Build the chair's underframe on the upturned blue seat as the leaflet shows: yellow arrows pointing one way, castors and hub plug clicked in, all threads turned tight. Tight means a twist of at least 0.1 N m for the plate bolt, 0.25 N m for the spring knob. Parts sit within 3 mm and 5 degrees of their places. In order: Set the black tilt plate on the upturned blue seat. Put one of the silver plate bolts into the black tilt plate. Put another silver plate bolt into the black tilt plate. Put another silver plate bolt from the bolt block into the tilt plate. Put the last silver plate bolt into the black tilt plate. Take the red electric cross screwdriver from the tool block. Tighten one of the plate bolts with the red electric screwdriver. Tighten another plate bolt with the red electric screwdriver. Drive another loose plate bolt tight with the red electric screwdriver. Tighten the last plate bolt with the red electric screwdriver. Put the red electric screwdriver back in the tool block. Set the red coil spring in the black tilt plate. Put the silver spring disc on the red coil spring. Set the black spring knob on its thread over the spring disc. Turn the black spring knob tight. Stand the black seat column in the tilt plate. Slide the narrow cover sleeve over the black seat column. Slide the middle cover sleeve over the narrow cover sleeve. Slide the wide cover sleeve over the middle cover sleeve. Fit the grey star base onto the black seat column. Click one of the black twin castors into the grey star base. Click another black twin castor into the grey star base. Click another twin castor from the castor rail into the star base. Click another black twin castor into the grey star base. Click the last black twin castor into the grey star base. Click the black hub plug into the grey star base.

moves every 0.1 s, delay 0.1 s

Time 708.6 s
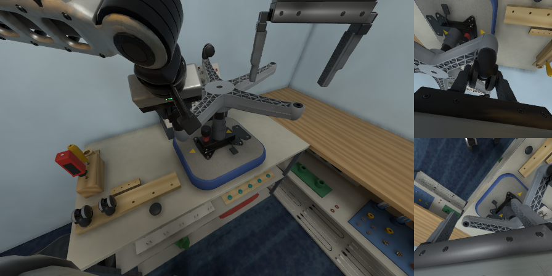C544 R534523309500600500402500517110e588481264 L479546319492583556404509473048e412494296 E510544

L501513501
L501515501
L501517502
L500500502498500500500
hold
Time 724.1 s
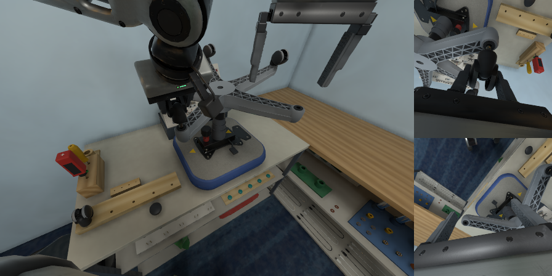C543 R534523309500600500402500517110e588481264 L478542319477583551412504453048e421482291 E510544

L498514501
L498515502
L500500503
L499500503
hold
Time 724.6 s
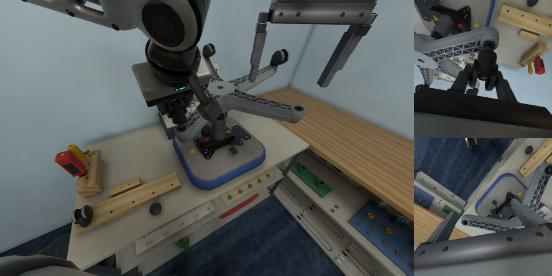C544 R534523309500600500402500517110e588481264 L478541319478582553412506453048e420481290 E510544

hold
hold
hold
L499497506499500504500
L500491511498500507500
L502486511498500505500
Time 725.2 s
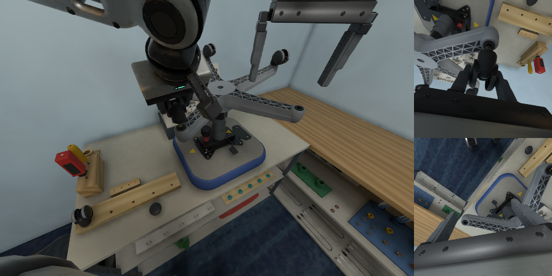C544 R534523309500600500402500517110e588481264 L478541319476582553412504453048e421481290 E510544

L502483507
L501480503
L500480501
L500488500
L500496500
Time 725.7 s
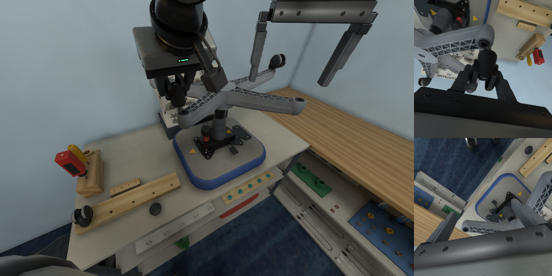C544 R534523309500600500402500517110e588481263 L479532323473581551411500453048e422479289 E510544

hold
hold
L501500501
L503501502498500499500
L504503503497500499500
L504503504497500498500
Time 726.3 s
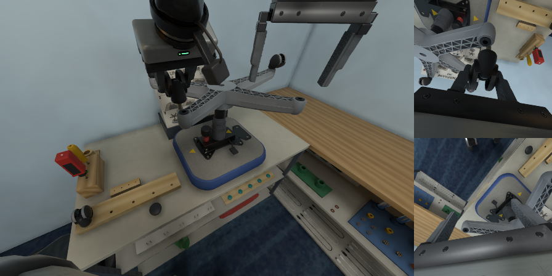C544 R534523309500600500402500517110e588481263 L479531323473583550412500453048e422479289 E510544

L503503504497500498500
L503503503497500498500
L502504501
L501505500
L500506499
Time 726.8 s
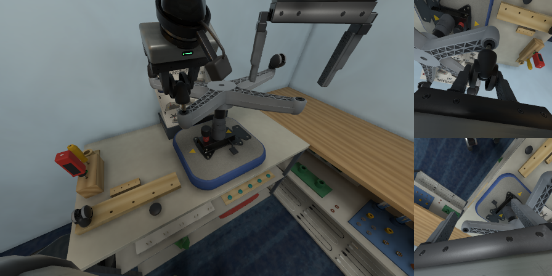C544 R534523309500600500402500517110e588481263 L481533325476585546412500453048e423481291 E510544

L500506499
L500506499
L500506500
L500505500
L500505500
